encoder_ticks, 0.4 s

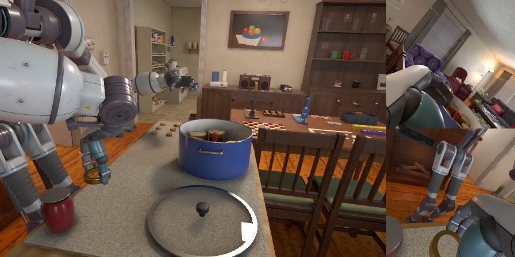R joints 89 65 -92 105 115 -83 -107, 496 -318 112, 0 1 -100, -78 63 0, 65, tips 21 14 153, 34 100 155, 9 100 154. L joints 13 46 9 104 119 -54 6, 600 332 263, -2 -97 -25, -98 6 -16, 85, tips 21 -5 153, 33 -110 154, 9 -110 154. Torso joints 531. Base. Camera 838 -847 442, -13 94 -32, 99 15 4
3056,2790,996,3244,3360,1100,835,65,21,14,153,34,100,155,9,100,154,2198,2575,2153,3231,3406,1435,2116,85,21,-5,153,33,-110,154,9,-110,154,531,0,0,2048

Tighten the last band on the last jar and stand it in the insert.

3106,2841,1007,3281,3320,889,623,51,22,22,153,34,97,155,9,97,155,2198,2574,2150,3228,3405,1434,2115,84,21,-6,153,33,-110,154,9,-110,154,532,0,0,2048
